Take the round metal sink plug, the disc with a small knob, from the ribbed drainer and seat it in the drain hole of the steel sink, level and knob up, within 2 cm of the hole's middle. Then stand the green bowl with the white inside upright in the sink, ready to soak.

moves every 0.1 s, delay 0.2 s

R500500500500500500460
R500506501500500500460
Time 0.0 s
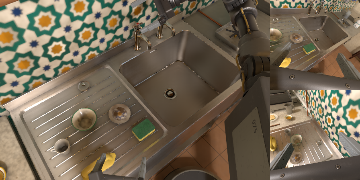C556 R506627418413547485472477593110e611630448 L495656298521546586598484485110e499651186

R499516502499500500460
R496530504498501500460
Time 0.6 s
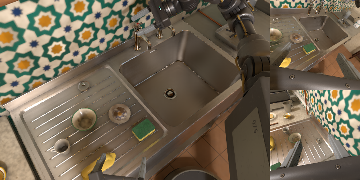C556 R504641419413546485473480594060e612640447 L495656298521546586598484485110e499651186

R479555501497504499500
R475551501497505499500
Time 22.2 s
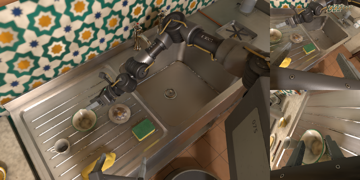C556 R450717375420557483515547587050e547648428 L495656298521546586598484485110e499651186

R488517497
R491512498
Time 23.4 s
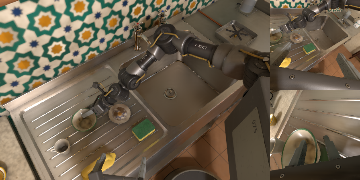C556 R443730373421559485516544588034e539655419 L495656298521546586598484485110e499651186

hold
R500496500
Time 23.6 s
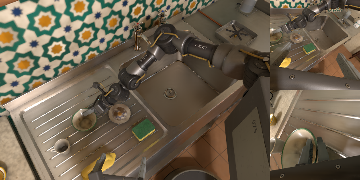C556 R443730373421559485516544588011e539655420 L495656298521546586598484485110e500651186

R500489500
R501479501
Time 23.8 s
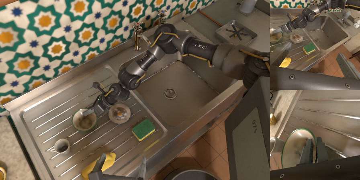C556 R443730373421559485516544588011e539655420 L495656298521546586598484485110e500651186

R504472501
R505470500
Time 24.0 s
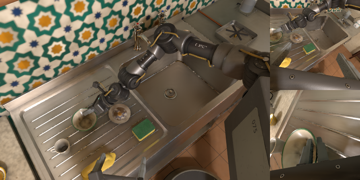C556 R443729373421559485516544589011e540654420 L495656298521546586598484485110e499651186

R506475501
R504483500e502488505
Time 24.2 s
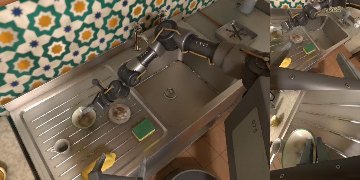C556 R444723373421559485516544589011e541651422 L495656298521546586598484485110e499651186

R502492500
hold
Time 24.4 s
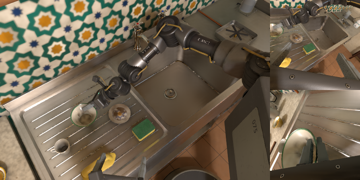C556 R445718374421559485516544589011e542648424 L495656298521546586598484485110e499651186

hold
hold
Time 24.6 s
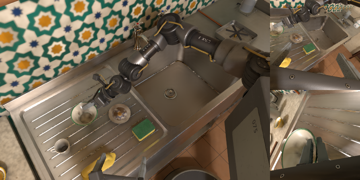C556 R445716374421559485516544589011e542646425 L495656298521546586598484485110e499651186

R510493507500502500500
R521487515500505500500
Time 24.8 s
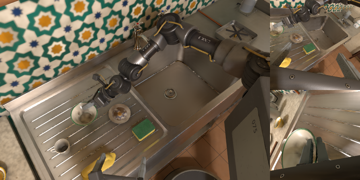C556 R445716374421559485516544589011e542646425 L495656298521546586598484485110e499651186

R534482524499508500500
R542484527499509500500
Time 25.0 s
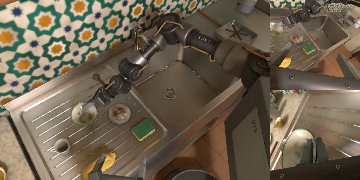C556 R446715374421559486517543588011e543646425 L495656298521546586598484485110e500651186

R547486531499510500500
R548491532500510499500e541490525
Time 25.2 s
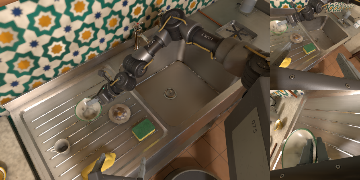C556 R452712379420559490521544587011e548643430 L495656298521546586598484485110e500651186

R549494533500511499500e542491522
R550497533500511499500e545494520
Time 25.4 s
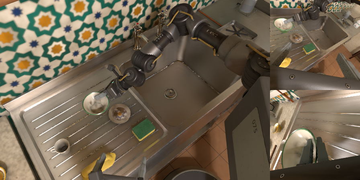C556 R462709385420559495527544585011e556642435 L495656298521546586598484485110e500651186

R551500534499512500500e549498518
R550502535499512500500
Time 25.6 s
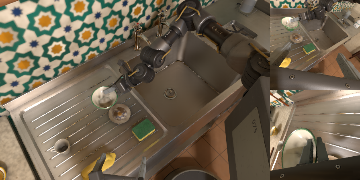C556 R472707392420560501534544583011e565640440 L495656298521546586598484485110e499651186

R550504535499512500500
R549506535500512499500
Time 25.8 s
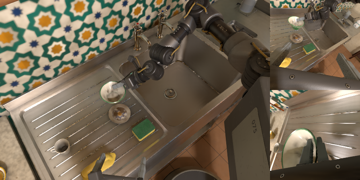C556 R482707398420560508541544580011e575639444 L495656298521546586598484485110e499651186

R548509534500512499500
R548511534500513500500
